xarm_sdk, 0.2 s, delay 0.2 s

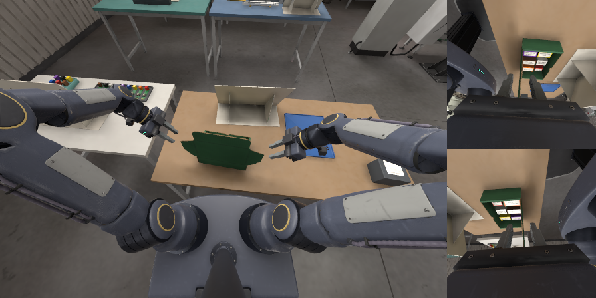R 327 -196 253, 12 56 -82, -98 18 -3, 37. L 401 215 253, -8 -57 -82, 98 -18 2, 36. Base. Head 0 60. Camera 38 0 776, 50 0 -87, 0 -100 0
right.set_servo_cartesian([326.8, -196.4, 253.0, -178.1, 35.1, -99.1])
right.set_gripper_position(285)
left.set_servo_cartesian([401.1, 214.8, 253.3, 178.3, 34.9, 78.6])
left.set_gripper_position(277)
base.move(0.0, 0.0, 0.0)
head.move(0.1, 60.2)

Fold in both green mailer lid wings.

right.set_servo_cartesian([332.2, -169.0, 214.4, -178.1, 35.1, -99.1])
right.set_gripper_position(262)
left.set_servo_cartesian([397.4, 189.3, 214.7, 178.3, 34.9, 78.1])
left.set_gripper_position(254)
base.move(0.0, -0.1, 0.0)
